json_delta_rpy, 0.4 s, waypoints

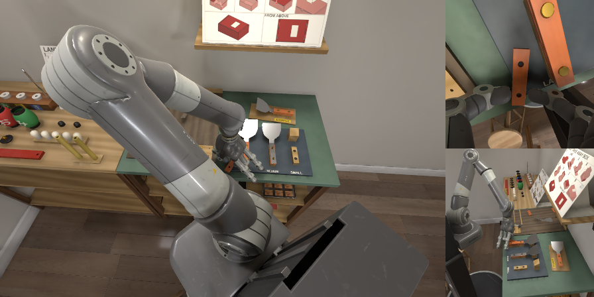R 303 -188 31, -7 -2 -100, -94 -34 7, 23, tips 0 -25 158, 30 125 157, 0 22 160, -30 123 158. Base. Head -40 56. Camera -5 112 771, 43 -36 -83, -64 -77 0

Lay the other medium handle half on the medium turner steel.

{"arm": {"position": {"x": -1.0, "y": -1.6, "z": -11.2}, "rotation": {"roll": 0.4, "pitch": -0.9, "yaw": -0.1}, "thumb": {"thumb_x": 0.0, "thumb_y": 0.0, "thumb_z": 0.1}, "index": {"index_x": 0.0, "index_y": 0.6, "index_z": -0.2}, "middle": {"middle_x": 0.0, "middle_y": 0.0, "middle_z": 0.4}, "ring": {"ring_x": 0.0, "ring_y": 1.8, "ring_z": -1.4}}}
